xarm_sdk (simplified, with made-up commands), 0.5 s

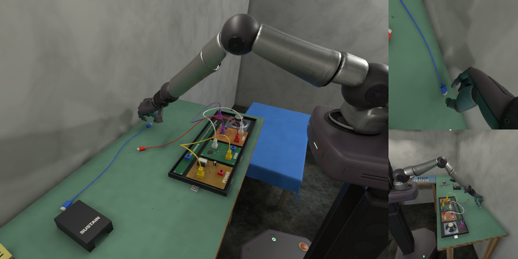R 763 -183 42, 8 -50 -86, 99 13 2, 16, tips 15 25 125, 15 68 125, 7 43 74, -10 40 66, -22 39 60. Base. Camera 362 635 557, 19 -82 -53, -97 -25 4
arm.set_servo_cartesian([763.0, -182.9, 42.3, 178.4, 30.3, 96.5])
arm.set_gripper_position(138)
arm.move_thumb(14.7, 25.3, 124.7)
arm.move_index(15.3, 68.4, 125.2)
arm.move_middle(6.6, 43.4, 73.8)
arm.move_ring(-9.8, 40.4, 65.9)
arm.move_little(-21.6, 39.1, 59.6)
base.move(0.0, 0.0, 0.0)

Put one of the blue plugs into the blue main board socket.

arm.set_servo_cartesian([762.6, -176.5, 45.7, 180.2, 24.8, 87.2])
arm.set_gripper_position(139)
arm.move_thumb(14.7, 25.2, 124.7)
arm.move_index(15.0, 69.1, 125.8)
arm.move_middle(6.5, 43.4, 73.9)
arm.move_ring(-9.8, 40.8, 65.3)
arm.move_little(-21.6, 38.6, 59.6)
base.move(0.2, 0.0, 0.0)
